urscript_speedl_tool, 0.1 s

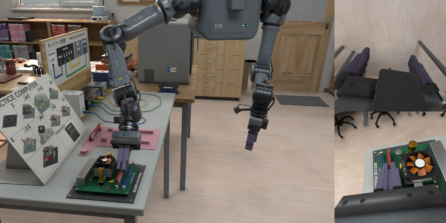R -143 523 821, -8 62 -78, -99 0 11, 5. L 362 581 1112, -12 99 -4, -42 -9 -90, 94. Base. Camera 1360, 0 37 93, 100 -1 0

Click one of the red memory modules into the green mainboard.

speedl(in_tool([0.000, 0.000, 0.000, 0.00, 0.00, 0.00]), a=5) # right
rq_move(202) # right
speedl(in_tool([0.000, 0.000, 0.000, 0.00, 0.00, 0.00]), a=5) # left
rq_move(0) # left
set_base([0.000, 0.000, 0.00])
